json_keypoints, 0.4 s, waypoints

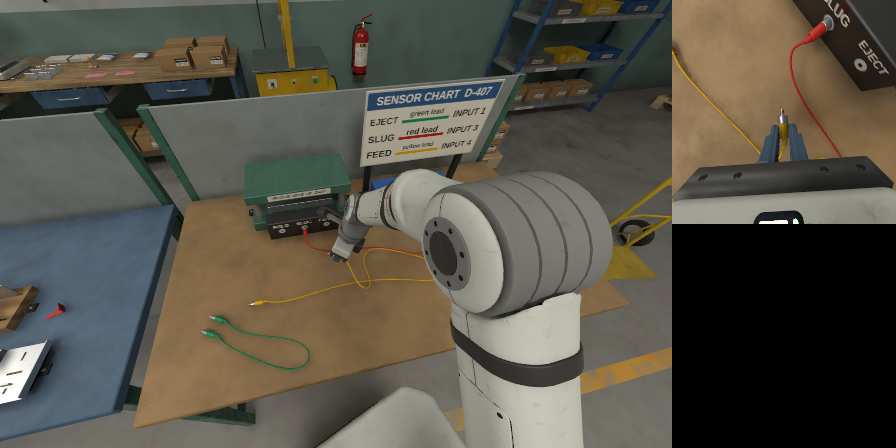R 167 570 60, -17 20 -97, 78 63 0, 12. Base. Head 61 49. Camera -38 218 679, 32 57 -76, 87 -49 0
{"arm": {"points": [186.6, 545.5, 175.4, 153.9, 559.5, 59.6, 179.1, 580.0, 59.5]}, "base": [0.0, 0.0, 0.000], "head": [1.058, 0.862]}

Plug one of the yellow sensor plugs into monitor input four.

{"arm": {"points": [328.3, 516.7, 183.2, 308.1, 541.9, 67.2, 327.1, 548.9, 67.2]}, "base": [0.1, 0.0, 0.000], "head": [1.057, 0.862]}
